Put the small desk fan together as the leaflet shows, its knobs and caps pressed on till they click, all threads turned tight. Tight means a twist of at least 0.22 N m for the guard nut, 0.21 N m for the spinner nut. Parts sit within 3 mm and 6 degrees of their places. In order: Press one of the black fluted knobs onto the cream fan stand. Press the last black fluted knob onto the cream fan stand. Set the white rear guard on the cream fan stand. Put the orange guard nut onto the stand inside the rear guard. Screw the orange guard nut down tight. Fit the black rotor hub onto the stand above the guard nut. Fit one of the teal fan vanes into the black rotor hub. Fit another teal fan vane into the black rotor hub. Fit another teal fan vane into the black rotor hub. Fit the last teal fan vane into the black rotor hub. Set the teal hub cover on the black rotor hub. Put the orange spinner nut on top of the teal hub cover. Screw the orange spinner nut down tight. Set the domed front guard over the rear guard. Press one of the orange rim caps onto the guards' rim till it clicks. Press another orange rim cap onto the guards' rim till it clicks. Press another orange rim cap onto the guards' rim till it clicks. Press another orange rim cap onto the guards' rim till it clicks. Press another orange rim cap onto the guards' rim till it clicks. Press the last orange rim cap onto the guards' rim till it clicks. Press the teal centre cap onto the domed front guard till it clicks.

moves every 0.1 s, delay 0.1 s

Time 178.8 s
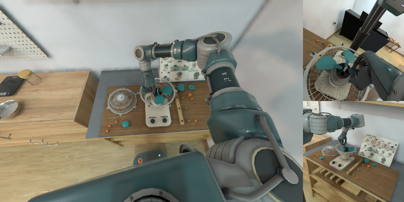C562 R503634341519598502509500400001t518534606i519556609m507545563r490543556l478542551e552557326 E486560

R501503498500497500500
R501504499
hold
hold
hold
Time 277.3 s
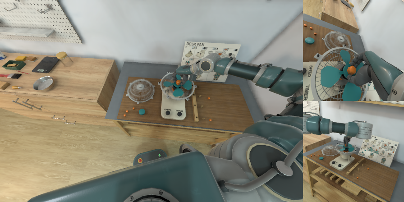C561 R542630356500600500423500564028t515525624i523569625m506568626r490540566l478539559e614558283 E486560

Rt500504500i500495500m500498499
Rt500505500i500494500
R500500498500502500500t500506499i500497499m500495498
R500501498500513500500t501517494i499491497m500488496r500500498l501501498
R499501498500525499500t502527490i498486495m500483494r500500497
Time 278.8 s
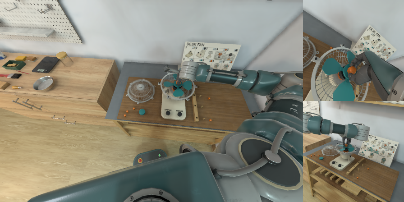C562 R542631356500600501531500595020t515530624i524564625m507566626r490541558l478541552e607566292 E486560

R501499498t505530487m499481492
Rr500501499
Rr500502499
hold
hold
R501499498500507500500
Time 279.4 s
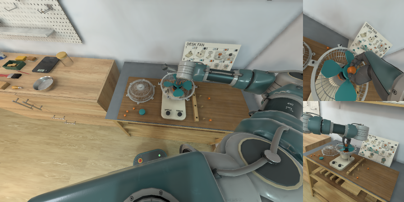C562 R542631356500600501536499593019t516530624i524564625m508565626r490543556l478542551e606566293 E486560

R501499498500515500500
R501499498500519500500e489502513
R501499498500518500500
R501499498499512500500
hold
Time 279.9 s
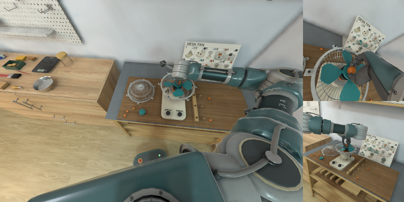C562 R543631356500600501560500580019t514530624i524563625m508566626r490543556l478542551e602568298 E486560

hold
Rt508530488
hold
hold
R501499497500508500500
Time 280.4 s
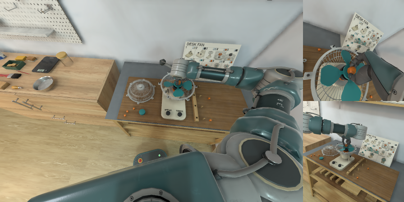C562 R542631356500600500560500580019t515530624i524563625m508565626r490543556l478542551e602568298 E486560

R501499497500516500500
R501500498499519499500
R501500497499518499500
R502499497500512500500
Rt509531487
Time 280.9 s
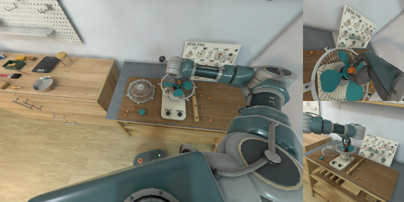C562 R543631356500600501579499562019t514530624i524563625m508566626r490543556l478542551e597570303 E486560

hold
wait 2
Rt506516495i499493498m498490496
Rt499500500i500499500m500499500
Rt500499500i500501500m500501500
R501500497499498500500t500499500i499502500m501502500
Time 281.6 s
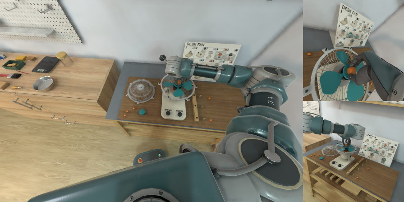C562 R543631356500600501580499560023t514527624i525564626m508566626r490543556l478542551e597570303 E486560

R500500498499482500500t500499500i499502500m500502500
R499500498499465500500i499502500m500503500
R499500498499456500500t500493500i499508500m499507500r500498504l500499503e527485473
R499499498500454500500i499509499m499505499
R498499499500454500500t501495500i500506500r500498507l501498506
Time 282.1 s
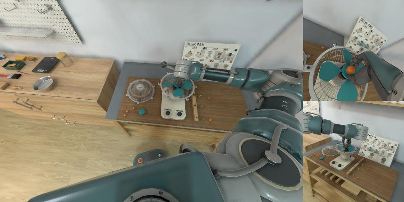C561 R543631356500600500534500594036t514522624i524572625m508573626r490542558l478541553e606565293 E486560

R497499498500457500500t501499500i500501500m499500500r500500504l500499503
R498498499501472501500m499500500r500500504l500500503
R499498499501489501500l500500502
R498499499r500500502
Rr500500502
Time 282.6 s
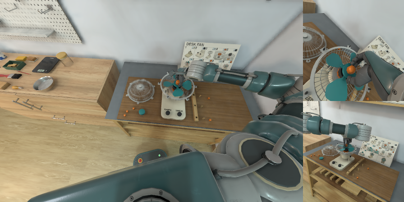C561 R543631356500600500494500600038t515520624i524573625m506573625r490541564l478540558e612563286 E486560

Rl501500501
Rr500499501
Rt500505500i500495500m500495500r500499501l501499501
hold
R499498499t500505500i500495500m500495500
Rt500504500i500495500m500495500
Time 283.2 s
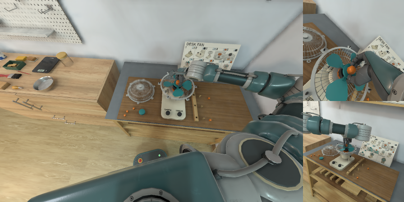C561 R542631356500600500494500600028t515525624i524568625m506568625r490540566l479539559e612563286 E486560

R499499499t500504500i500495500m500495500
Rt500504500i500494500m500495500
R499501498t500501500i500498500m500499500
Rt501514496i499493498m500493497r500500499l500501499
R499501497500509500500t503527490i498487495m499487494r500500497l500500498
R499501498500527500500t504535485i497482493m499482492l500500497
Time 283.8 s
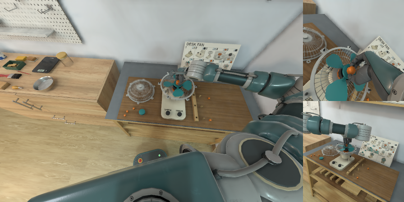C561 R542631356500600501498499600021t515529624i524565626m507565626r490540565l479539558e611563286 E486560

R499500498500536500500i497482493m499482491r500500497l501500497e484507523
R500500498500532499500t507533486i497482494m499480491r500500497
R501500498500524499500l501501498
R502499497500519500500t513533485i497485494m498478490r500500497l500500498
R502499497500513500500t515533485i496485494l500500498
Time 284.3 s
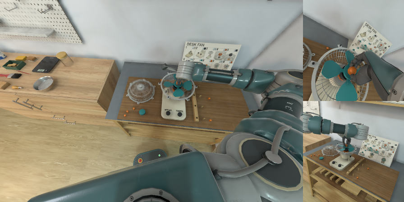C562 R542631356500600501544499590017t507532623i525561625m507566625r491540561l479540555e605567295 E486560

Rt517532486r499500497l500500498
R502499498499503499500
hold
Rt518532485i495483493r500501498l500501499
hold
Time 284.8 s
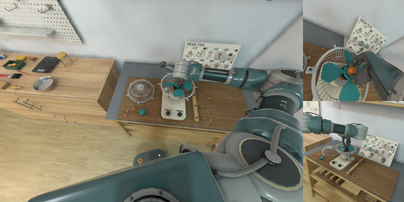C562 R542631356500600501551500586016t507532623i526562625m505565625r490540558l479540553e604567296 E486560

Rt519533485l500501499
hold
Rt519533485r500502499l500501499
Rt510518495i497491497m500489496r500501500
Rt499500500i500499500m500500501r500499500l500500501
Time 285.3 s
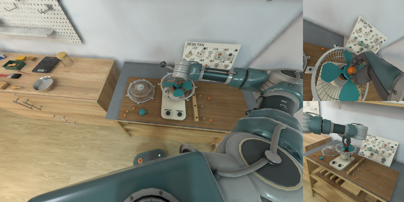C562 R542631356500600501551500586017t510532623i526562625m505565625r490542556l478541551e603567297 E486560

Rt499499500i500501500m500501500r500499501l500499501
Rt499499500i500502500m500502500r500499500
Rt500499499m500502499
Rt500498499i499502499m500502499
Rt503490500i498507500m500508500r500500503l501499502
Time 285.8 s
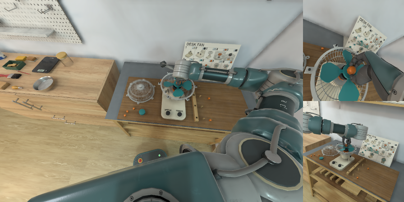C561 R543631356500600500552500586023t508529623i527566625m505568625r490540557l478541552e603567297 E486560

Rt505491501i498508500m501506500l501499504
Rt505494501i497507500m501503500r500500507l501499503
Rt504498501i498502500
Rl500500503
Rr500500502l500500503
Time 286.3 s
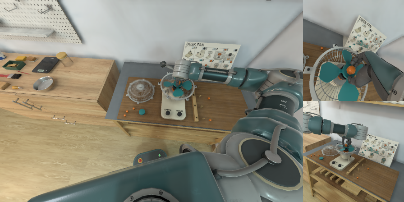C561 R543631356500600500552500585038t514520624i524574625m506573625r490540564l479539555e603567297 E486560

R499498499i500499500r500500502
R499496499l500500502
R499492498
R499489498
R499487499
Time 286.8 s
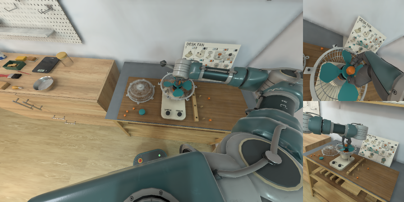C561 R543629356500600500552500586038t515520624i523573625m506573625r490540566l478539559e603566297 E486560

R499486499
R499489498
hold
hold
hold
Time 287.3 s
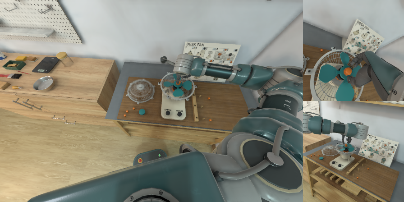C561 R543625356500600500552500586038t515520624i523573625m506573625r490540566l478539559e604565297 E486560

Ri500502500m500499500
Rt500493501i499510502m499491496
Rt500481502i496521502m499478479
Rt500472499i495527499m499472460
Rt501475497i494522496m500481456
Rm500494473
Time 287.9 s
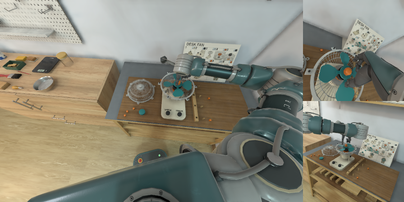C561 R543625356500600500552500586062t515495625i519600625m505544587r490540566l478539559e604565297 E486560

Ri497505498m501499488
Rm501500496
Ri499501500
hold
R499499499t499506502i499494502
R492497501500498500500t500513502i500485502
